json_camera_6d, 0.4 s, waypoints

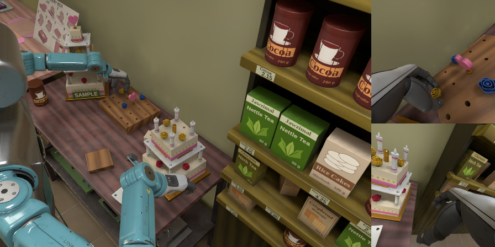R -42 209 967, -12 53 84, 95 -17 24, 78, tips 15 0 124, 21 93 125, 4 93 125. L -311 -161 1536, -3 73 68, -70 47 -54, 30, tips 15 -24 125, 24 -69 125, 6 -70 125. Base. Camera 1007, 3 -73 -68
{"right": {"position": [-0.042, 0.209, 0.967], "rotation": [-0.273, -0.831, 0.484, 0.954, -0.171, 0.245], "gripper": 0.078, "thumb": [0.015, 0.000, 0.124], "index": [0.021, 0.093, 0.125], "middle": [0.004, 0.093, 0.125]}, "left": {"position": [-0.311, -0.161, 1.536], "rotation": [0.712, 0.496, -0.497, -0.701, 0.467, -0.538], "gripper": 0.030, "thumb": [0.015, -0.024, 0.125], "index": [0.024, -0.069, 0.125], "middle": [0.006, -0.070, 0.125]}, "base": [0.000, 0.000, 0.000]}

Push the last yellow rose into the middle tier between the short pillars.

{"right": {"position": [-0.042, 0.209, 0.967], "rotation": [-0.273, -0.831, 0.484, 0.954, -0.171, 0.245], "gripper": 0.078, "thumb": [0.015, 0.000, 0.124], "index": [0.021, 0.093, 0.125], "middle": [0.004, 0.092, 0.125]}, "left": {"position": [-0.311, -0.161, 1.536], "rotation": [0.712, 0.496, -0.497, -0.701, 0.467, -0.538], "gripper": 0.015, "thumb": [0.015, -0.033, 0.125], "index": [0.024, -0.061, 0.125], "middle": [0.006, -0.062, 0.126]}, "base": [0.000, 0.000, 0.000]}
